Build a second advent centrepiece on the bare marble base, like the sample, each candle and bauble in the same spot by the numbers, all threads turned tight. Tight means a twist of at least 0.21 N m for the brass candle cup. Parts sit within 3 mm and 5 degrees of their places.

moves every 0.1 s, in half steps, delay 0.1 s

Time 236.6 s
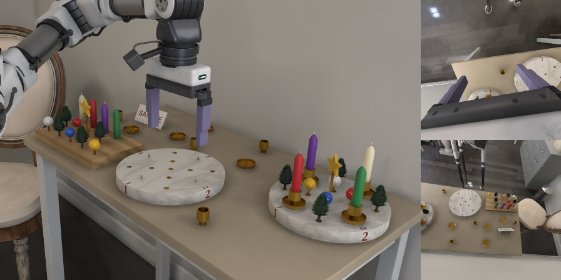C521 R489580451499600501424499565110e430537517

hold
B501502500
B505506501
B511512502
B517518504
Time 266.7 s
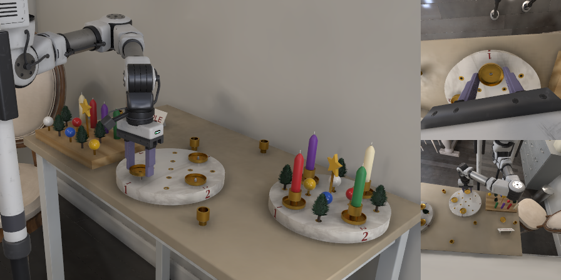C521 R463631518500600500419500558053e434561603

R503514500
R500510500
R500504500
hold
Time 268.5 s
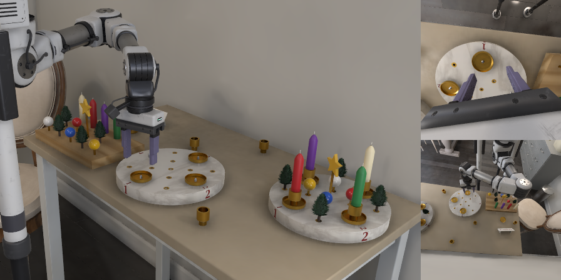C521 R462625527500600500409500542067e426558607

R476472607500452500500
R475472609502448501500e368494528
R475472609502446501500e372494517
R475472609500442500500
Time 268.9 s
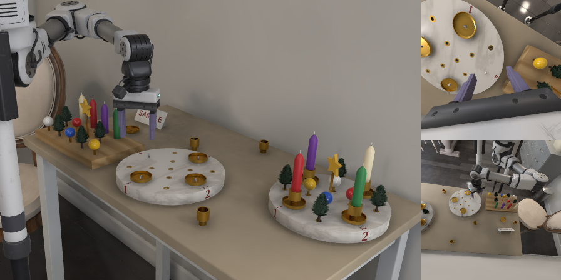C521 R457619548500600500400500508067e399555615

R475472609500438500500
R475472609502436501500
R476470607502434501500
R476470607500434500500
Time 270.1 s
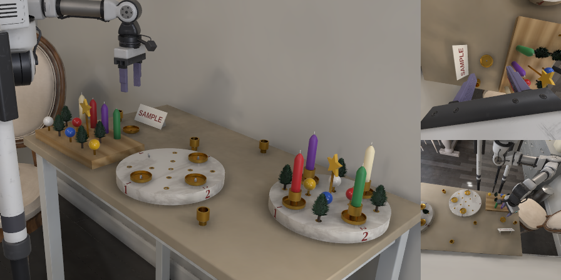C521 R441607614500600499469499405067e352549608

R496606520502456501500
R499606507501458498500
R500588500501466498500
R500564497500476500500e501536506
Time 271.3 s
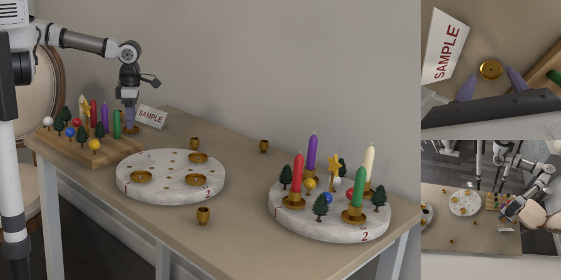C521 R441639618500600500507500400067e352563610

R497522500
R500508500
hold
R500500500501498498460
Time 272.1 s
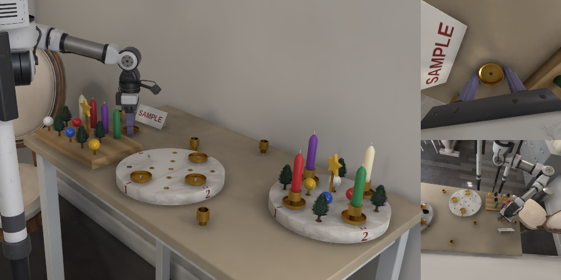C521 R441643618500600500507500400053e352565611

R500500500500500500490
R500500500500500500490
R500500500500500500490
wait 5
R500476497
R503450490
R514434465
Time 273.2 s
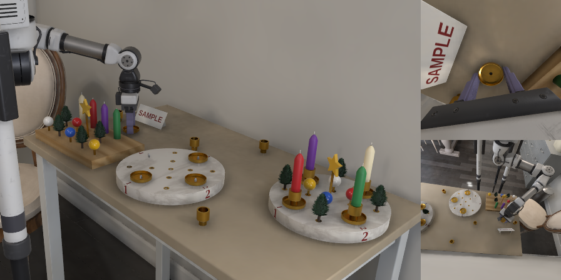C521 R441643618500600500507500400053e352565611

R523436434
R534454409
R537476396
R539488390
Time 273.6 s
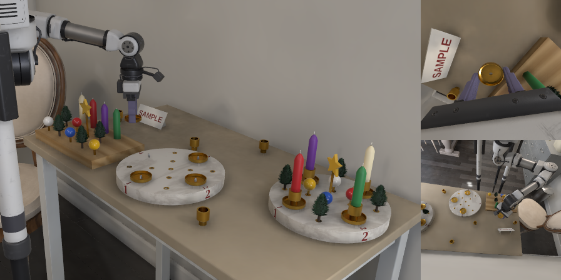C521 R444630609500600500508500400053e355558611

R540490388
R540488388
R540488388e587496514
R540488388e598498510
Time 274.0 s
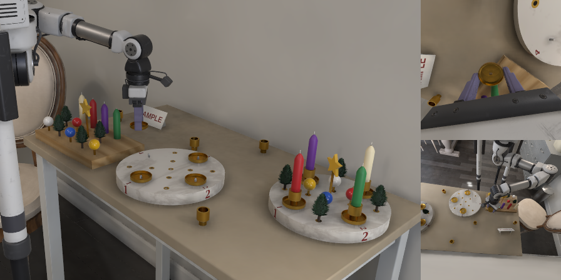C521 R453627583500600501507501400053e369555614

R540490388497500500500
R539494392
R536502400
R525522432
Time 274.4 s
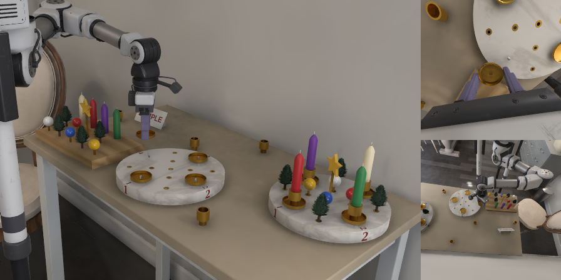C521 R461625561500600500508500400053e390554616

R511538468
R504532493
hold
R500502500
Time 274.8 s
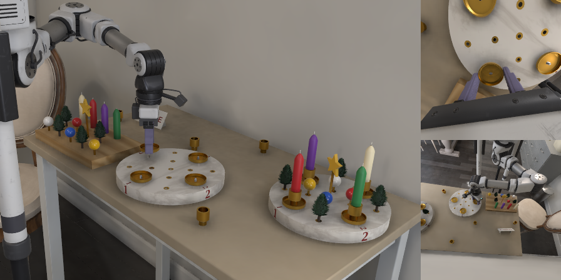C521 R465630552500600500508500400053e401556615

hold
hold
R497506500
R494512501
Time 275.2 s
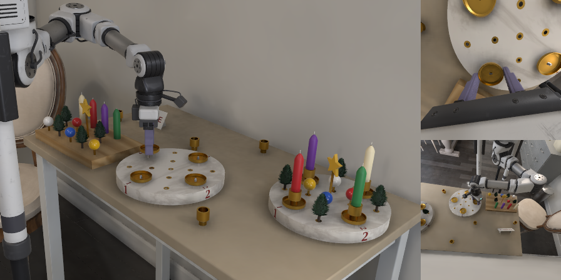C521 R465631552500600500508500400053e401556615

R496516499
R497516500
R500510500
hold
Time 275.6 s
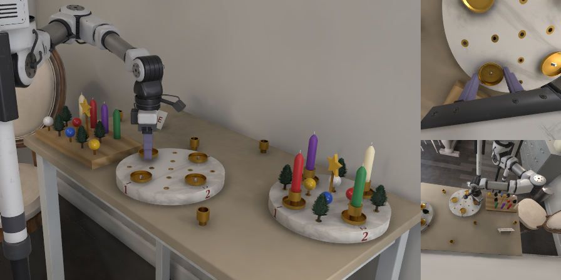C521 R464634552500600500508500400053e401558615

hold
R500500500
R500502500
R500506500
R500510500500500500514
R500508500
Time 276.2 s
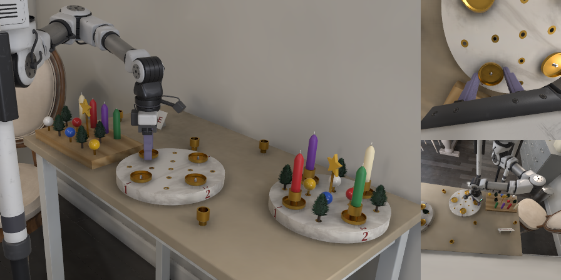C521 R464635552500600500508500400053e401558615

hold
hold
hold
hold
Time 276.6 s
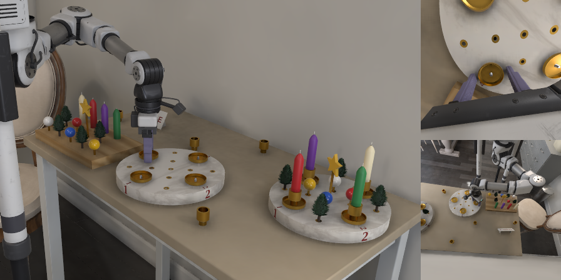C521 R464636552500600500508500400067e402559615

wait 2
R500480500500504500475
R504460493500508500500
R518454468500518500500
R534464440500528500500
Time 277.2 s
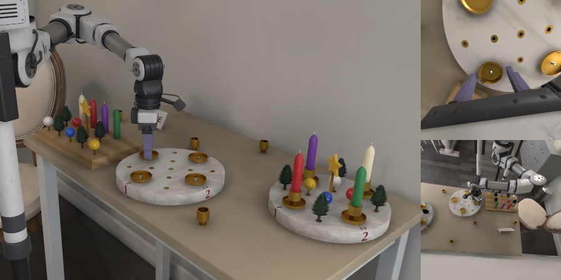C521 R464632551500600500505500400062e401557615

R549478416500534500500
R553490404500538500500
R555494398500542500500
R557496399500546500500
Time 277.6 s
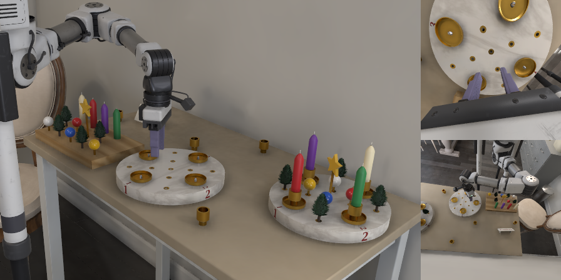C521 R473626536500600500482500402042e421555609

R557496399500548500500
R557496399500550500500e601514428
R555496398498550499500
R557496399498548499500
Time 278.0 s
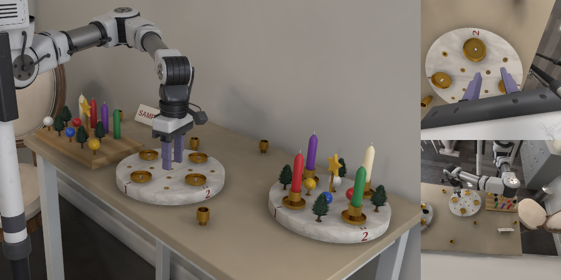C521 R484626515499600500451500413042e444556595

R556496401500544497500
R556496401500542497500
R554500402498538499500
R550508411498534499500
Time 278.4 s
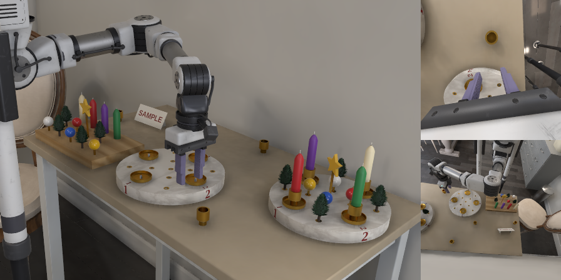C521 R494625497500600500428500431042e460558577

R533528441500526500500
R516540474501518498500
R507532495500510497500
hold
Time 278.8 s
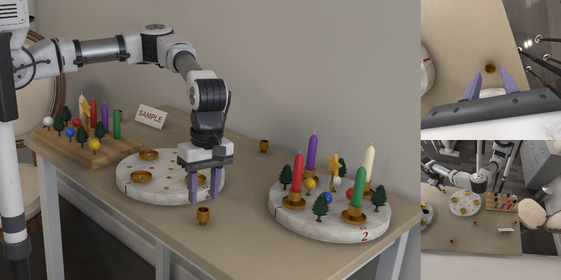C521 R503630482499600501414500449042e468561564

hold
hold
R499518502
R497536503
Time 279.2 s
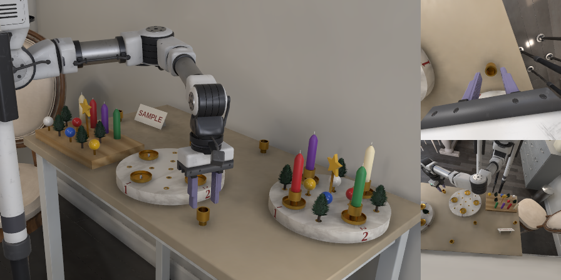C521 R503631481500600500413500451042e468562564

R497544503
R502536501
R500522500
R500510500
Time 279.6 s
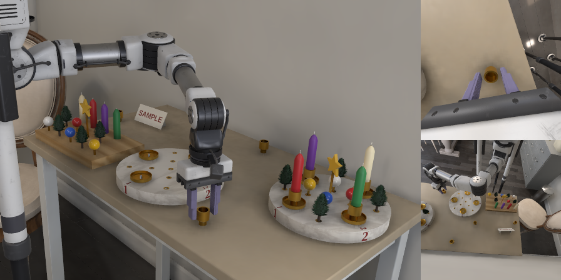C521 R503639482500600500413500451042e468566564

hold
R500500500500500500460
R500498500500500500460
R500498500500500500460
hold
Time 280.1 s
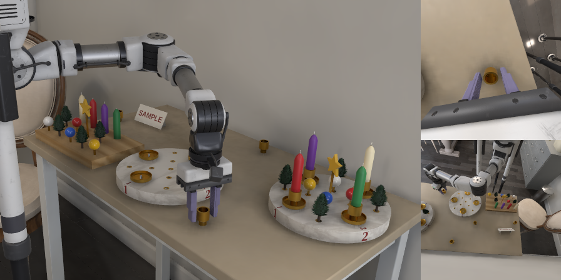C521 R503640482500600500413500451042e468566564

R500500500500500500466
hold
hold
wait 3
R499484502499486502500
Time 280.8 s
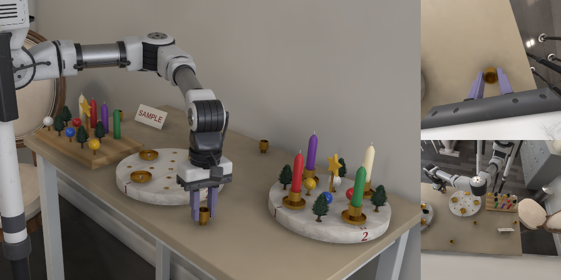C521 R503640482500600500413500451028e468566564

R499466504499470502500
R497460516500452500500
R496464527500442500500
R495472537500432500500
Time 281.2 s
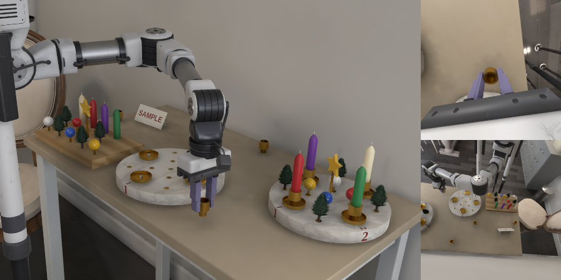C521 R502634484500600500427500431028e467564566

R494478542499426502500
R493484543500420503500e479490535
R492484545500414503500e477494538
R492484545502408501500e476488535
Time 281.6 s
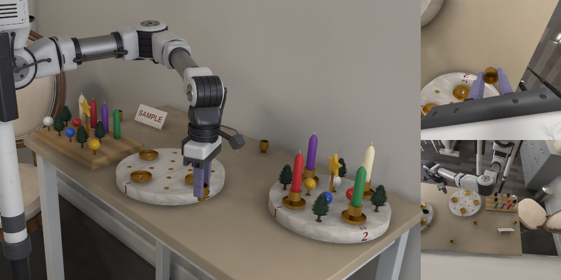C521 R501630491500600500466500406028e463560573

R492484545500406500500e474482535
R493484543500404500500
R493484543499404502500
R493484543499408502500
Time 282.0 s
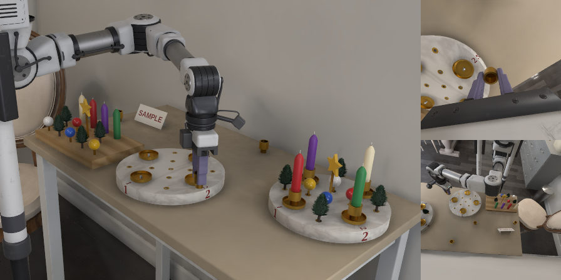C521 R500626502500600500539500408028e458557580

R492484545500412503500
R493484546502418501500
R493484543502422501500
R494494542500430500500
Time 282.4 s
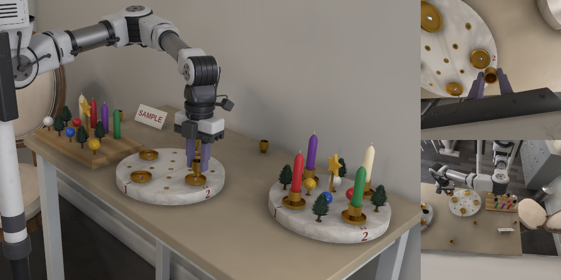C521 R498623511500600500585500447028e452553586

R494506539500436500500
R494522526499450502500
R498532512499466502500
R500524503500484500500
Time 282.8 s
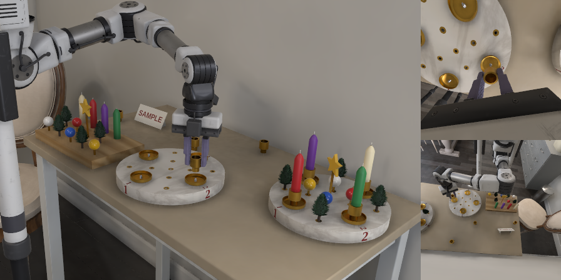C521 R497625517500600500599500485028e447551591

hold
hold
R500500500500500500500
R500500500
R500504500
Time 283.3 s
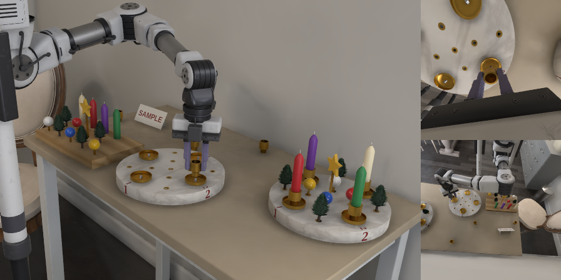C521 R497627517500600500599500490028e447552591

R500508500
R500514500
R500514500
R500512500
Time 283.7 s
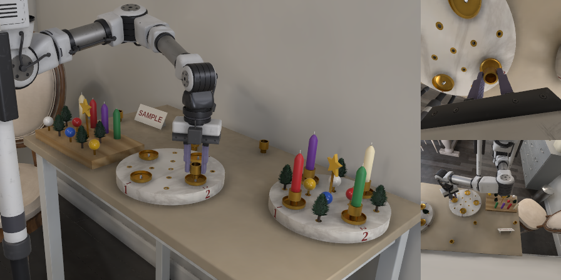C521 R497629517500600500599500490028e447553591

hold
hold
R499500502500546500500
R499500502501592498500
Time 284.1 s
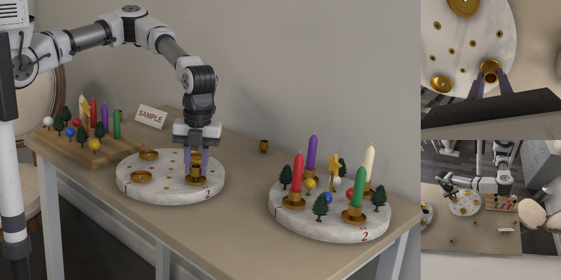C521 R497630517500600500599500488028e447553591

R499500502501614498500
R500500500501616498500
R500500500501616498500e500516503
R500500500500616497500
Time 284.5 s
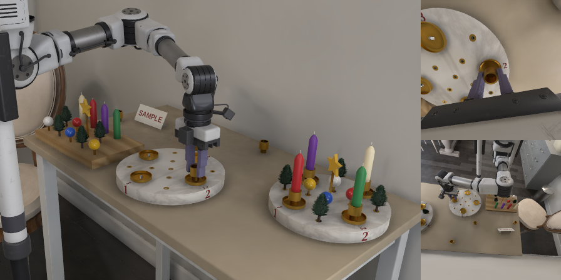C521 R497630518500600500561500421028e447555591

R500500500500616497500
R500500500500616500500
R500500500500616500500
R500500500500616500500
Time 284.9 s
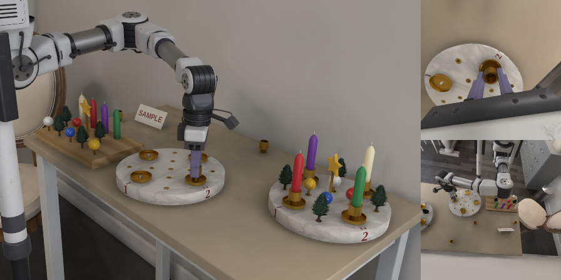C521 R497630518500600500483500401028e447558592

R500500500500616497500
R500500500500616497500
R500500497501616498500
R500500497501616498500
